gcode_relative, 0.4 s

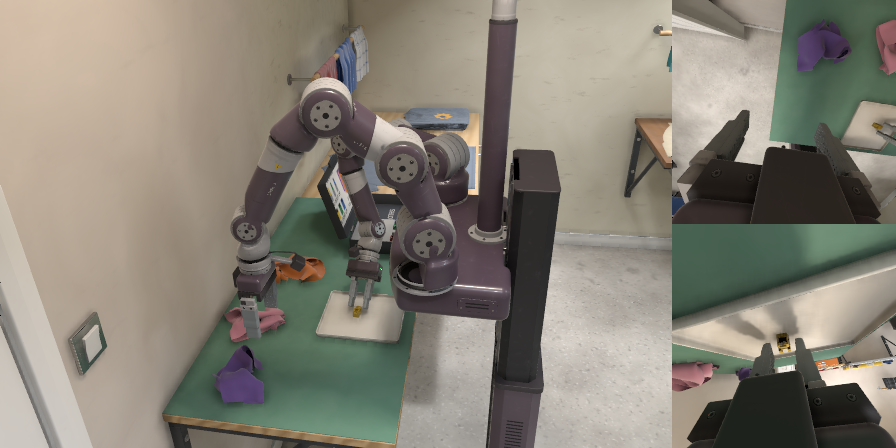R 287 -162 32, 7 68 -73, -99 10 0, 32. L 391 268 291, 0 0 -100, 0 -100 0, 94. Base. Camera -45 1204 1040, 24 -85 -47, -97 -24 -6

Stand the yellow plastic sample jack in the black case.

T1 G91 G1 X-0.1 Y-0.1 Z-6.7 A-0.3 B0.0 C-0.4 S32.0
